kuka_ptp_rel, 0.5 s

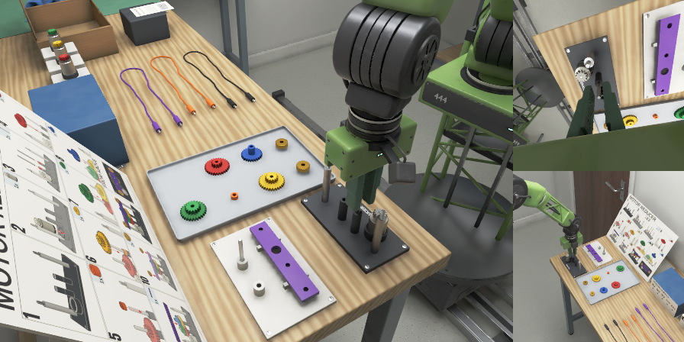R joints -11 30 115 0 35 -70, 733 138 67, 0 0 -100, 99 -15 0, 16. Torso joints 552. Camera 1102 401 514, -44 -62 -66, -80 60 -4

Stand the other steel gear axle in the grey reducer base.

PTP_REL {A1 0.07, A2 -1.58, A3 -1.27, A4 -0.02, A5 2.82, A6 -0.04}
